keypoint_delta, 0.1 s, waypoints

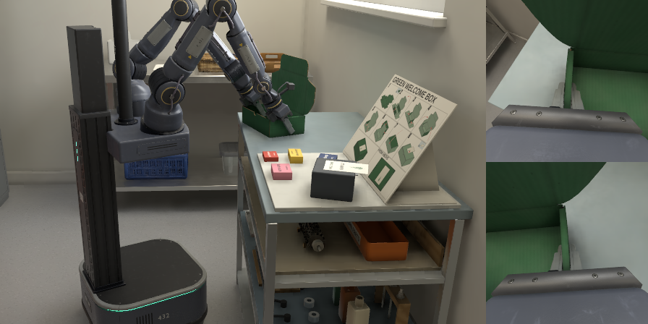R 185 532 1858, 51 83 24, 43 0 -90, 9. L 89 523 2066, 52 82 25, 43 1 -90, 10. Base. Camera 554, 1 34 94, 100 -2 0

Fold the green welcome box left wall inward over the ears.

R499503501503498497499498505 L501521499496501502500501494 B500500500
